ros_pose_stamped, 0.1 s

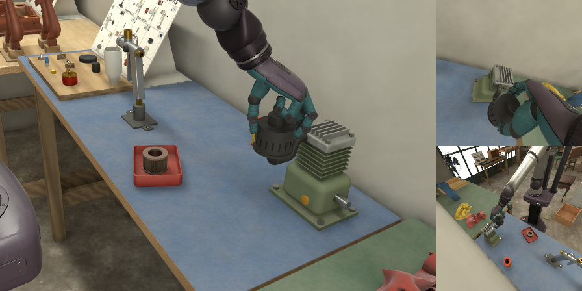R 558 -93 168, 0 1 -100, 80 -60 0, 60, tips 15 10 124, 25 85 125, 7 85 125, -10 43 55, -22 41 51. Camera 11 -554 507, 59 65 -48, 77 -63 8
pose: {position: {x: 0.5582, y: -0.0928, z: 0.1676}, orientation: {x: -0.895, y: -0.446, z: -0.002, w: 0.003}}
gripper: {position: 0.0599}
thumb: {thumb_x: 0.0146, thumb_y: 0.0102, thumb_z: 0.1243}
index: {index_x: 0.0246, index_y: 0.0846, index_z: 0.1253}
middle: {middle_x: 0.0068, middle_y: 0.0855, middle_z: 0.1253}
ring: {ring_x: -0.0103, ring_y: 0.0429, ring_z: 0.0555}
little: {little_x: -0.0221, little_y: 0.0415, little_z: 0.0506}

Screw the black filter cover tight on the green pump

pose: {position: {x: 0.5575, y: -0.0944, z: 0.1680}, orientation: {x: -0.943, y: -0.333, z: 0.000, w: -0.001}}
gripper: {position: 0.0450}
thumb: {thumb_x: 0.0143, thumb_y: 0.0373, thumb_z: 0.1195}
index: {index_x: 0.0228, index_y: 0.0718, index_z: 0.1243}
middle: {middle_x: 0.0062, middle_y: 0.0712, middle_z: 0.1231}
ring: {ring_x: -0.0105, ring_y: 0.0427, ring_z: 0.0555}
little: {little_x: -0.0217, little_y: 0.0415, little_z: 0.0505}
